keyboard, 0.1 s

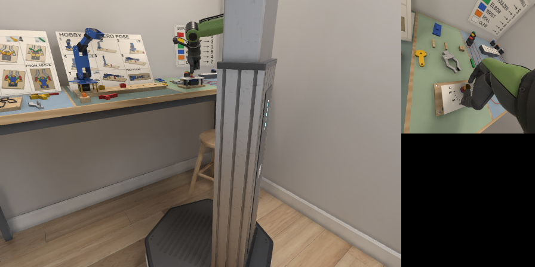R -43 126 1162, 1 100 -3, 6 3 100, 9, tips 18 30 107, 18 64 108, 6 44 74, -10 40 66. Base. Camera 990, 0 37 93, 100 0 0

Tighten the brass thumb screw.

> w1 q12 x1
